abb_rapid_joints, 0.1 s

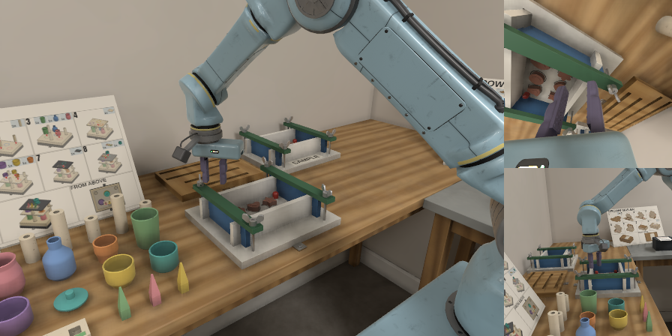R joints -28 42 -14 86 -5 61 41, 607 188 925, 1 0 -100, 74 68 0, 28. Torso joints 498. Camera -42 525 1251, 75 -53 -39, -58 -82 -1
MoveAbsJ [-27.6,42.4,-13.8,86.5,-5.0,61.0,41.4], vmax, fine, tool0;
g_MoveTo 28.5;
Set_torso [497.9];

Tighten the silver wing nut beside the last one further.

MoveAbsJ [-26.7,35.3,-7.5,99.1,-8.5,53.9,25.7], vmax, fine, tool0;
